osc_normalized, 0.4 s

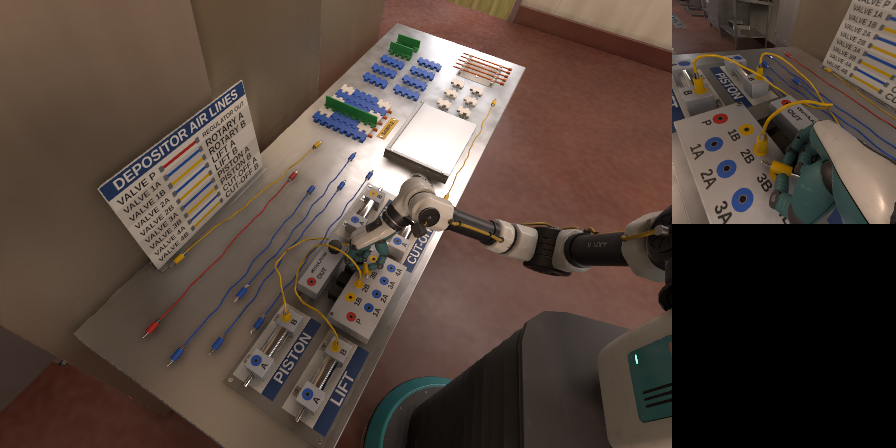R 437 -245 885, -12 39 -91, 95 31 1, 2, tips 18 33 105, 19 58 107, 6 43 73, -10 40 65, -22 39 59. Base. Camera 442 213 1688, 10 -58 -81, -96 -26 7

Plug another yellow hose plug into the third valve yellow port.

[0.005, 0.002, 0.045, 0.000, 0.000, 0.000, 1.00, 0.001, 0.026, -0.008, 0.002, -0.020, -0.006, 0.000, 0.001, -0.017, 0.000, 0.000, -0.017, 0.002, 0.004, -0.016, 0.000, 0.000, 0.000]
